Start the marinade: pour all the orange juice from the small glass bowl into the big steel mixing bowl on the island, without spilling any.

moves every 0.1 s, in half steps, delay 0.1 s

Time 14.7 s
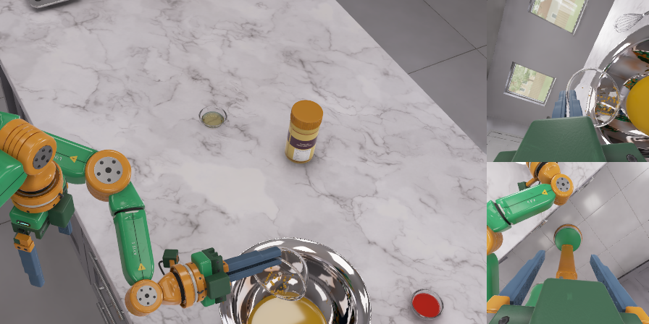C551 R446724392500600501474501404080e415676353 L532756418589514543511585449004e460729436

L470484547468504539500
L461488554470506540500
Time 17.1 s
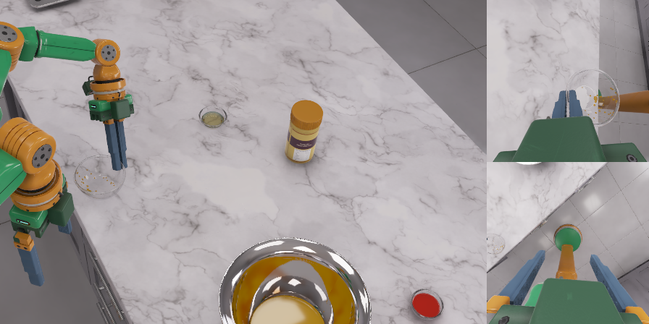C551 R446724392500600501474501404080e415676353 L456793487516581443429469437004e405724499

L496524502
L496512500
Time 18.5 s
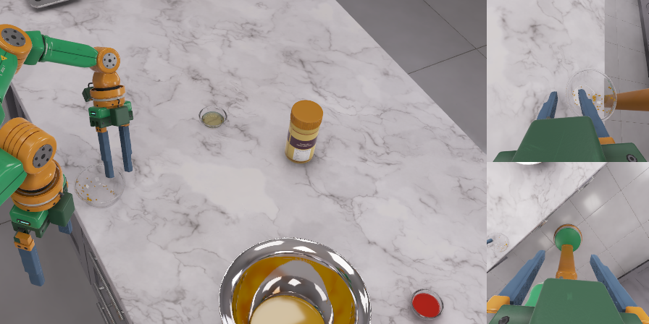C551 R446724392500600500474500404080e415676353 L455797489516581444429470436036e407725499

L493416515
L494410506497500501500
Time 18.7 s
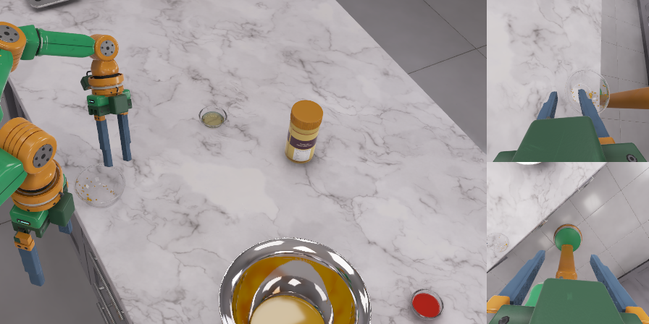C551 R446724392500600500474500404080e415676353 L454789492516581444429470436036e405723499

L497430498
L499456494
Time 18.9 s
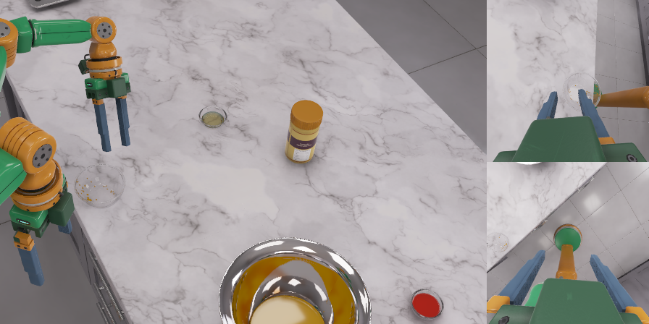C551 R446724392500600500474500404080e415676353 L454779493516581444429470436036e403721499

L499478494
hold
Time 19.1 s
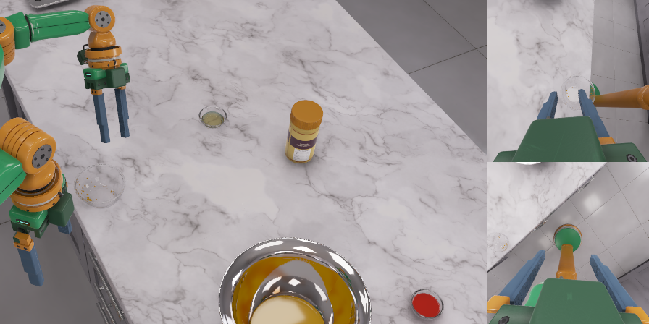C551 R446724392500600500474500404080e415676353 L454774493516581444429470436036e402720499

L498498496500500500500
hold
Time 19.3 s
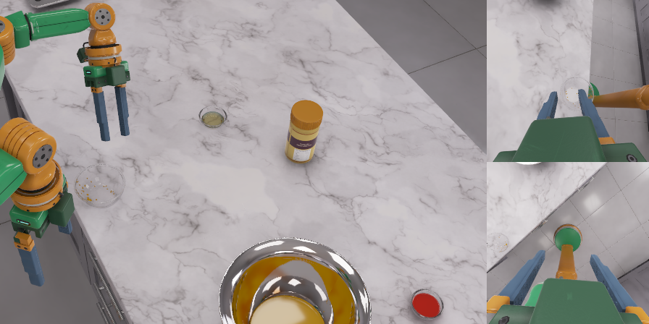C551 R446724392500600500474500404080e415676353 L454773493515581443429469437036e402720499

hold
hold
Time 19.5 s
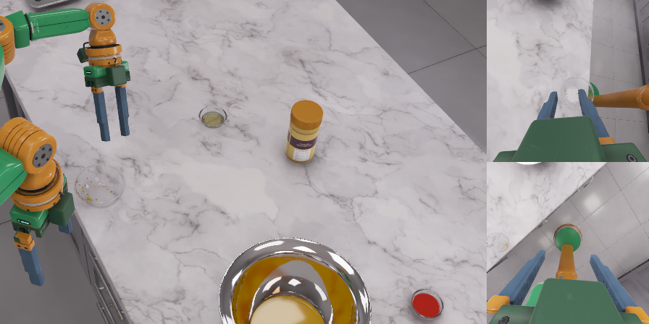C551 R446724392500600500474500404080e415676353 L454773493515581444429469437036e402720499

hold
hold
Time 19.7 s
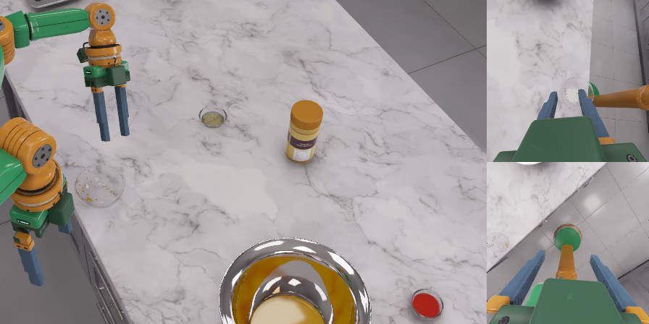C551 R446724392500600500474500404080e415676353 L454773493515581444429469437036e402720499

hold
hold
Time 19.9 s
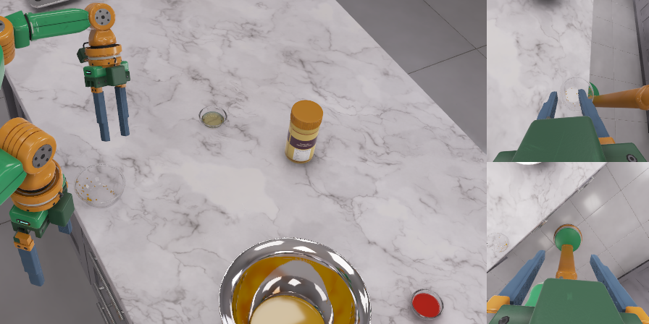C551 R446724392500600500474501404080e415676353 L454773493515581444429469437036e402720499

hold
hold
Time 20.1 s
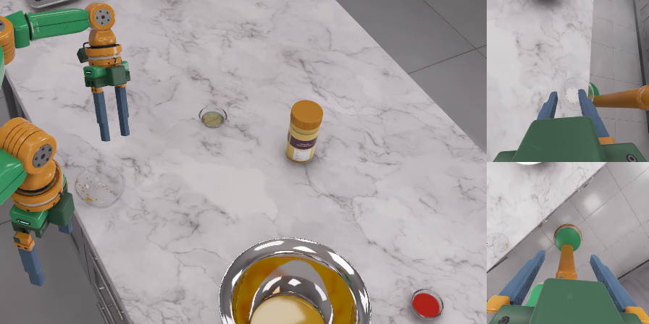C551 R446724392500600500474500404080e415676353 L454773493515581444429469437036e402720499

hold
hold
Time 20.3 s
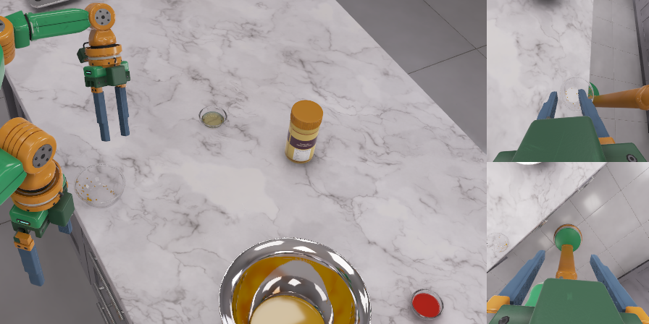C551 R446724392500600500474500404080e415676353 L454773493515581444429469437036e402720499

hold
hold
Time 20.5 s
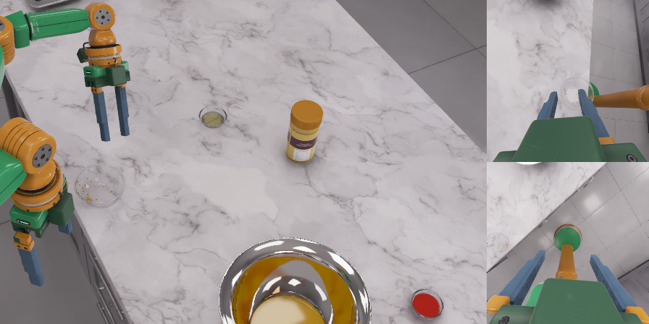C551 R446724392500600500474500404080e415676353 L454773493515581444429469437036e402720499

hold
hold
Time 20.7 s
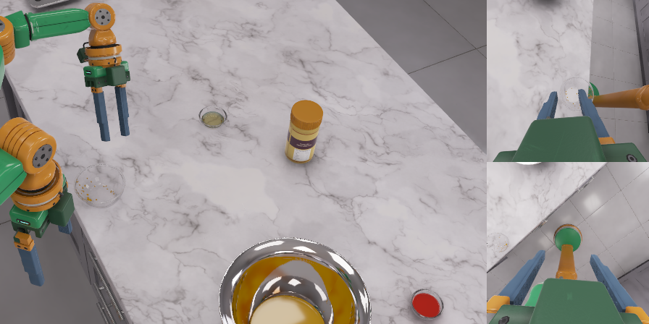C551 R446724392500600500474500404080e415676353 L454773493515581444429469437036e402720499

done
